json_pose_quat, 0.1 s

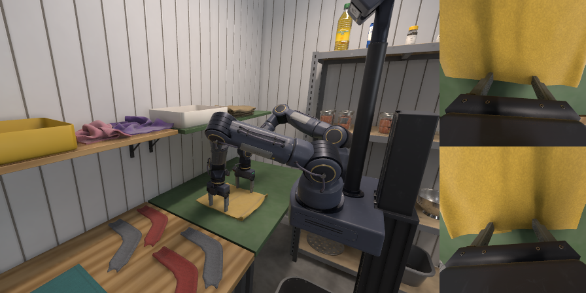R 487 -93 24, -3 0 -100, 100 -5 -3, 84. L 500 151 24, -3 1 -100, -100 6 3, 84. Base. Camera -37 904 585, 56 -79 -27, -82 -58 1
{"right": {"position": [0.487, -0.093, 0.024], "rotation": [0.011, -0.726, -0.687, 0.011], "gripper": 0.084}, "left": {"position": [0.500, 0.151, 0.024], "rotation": [0.010, 0.687, -0.727, -0.013], "gripper": 0.084}, "base": [0.000, 0.000, 0.000]}

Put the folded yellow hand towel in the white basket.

{"right": {"position": [0.487, -0.093, 0.022]}, "left": {"position": [0.500, 0.150, 0.021]}}
